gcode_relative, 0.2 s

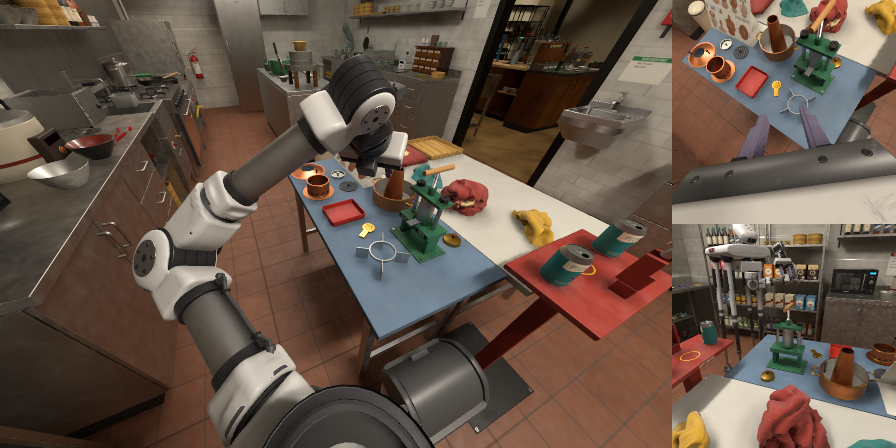R 702 -22 448, 65 -17 -74, -25 -97 0, 44. Base. Head 7 41. Camera 253 11 675, 75 9 -66, 12 -99 0

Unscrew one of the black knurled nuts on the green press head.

M100 (base) 22.3 37.7 -4.4
